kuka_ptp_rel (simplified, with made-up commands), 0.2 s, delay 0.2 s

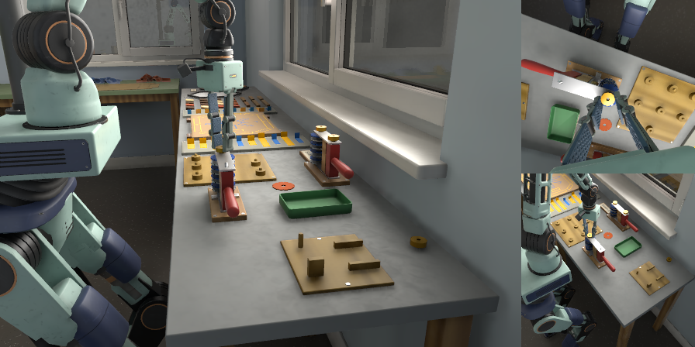R joints -39 16 -20 136 10 30 157, 333 115 131, 0 0 -100, -56 83 0, 28. Torso joints 335. Base. Camera 268 -857 384, 15 93 -33, 99 -16 -1

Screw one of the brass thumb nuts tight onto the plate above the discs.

PTP_REL {A1 -0.36, A2 -0.23, A3 -0.12, A4 0.35, A5 -0.38, A6 -0.38, A7 0.42}
GRIP(38.9)
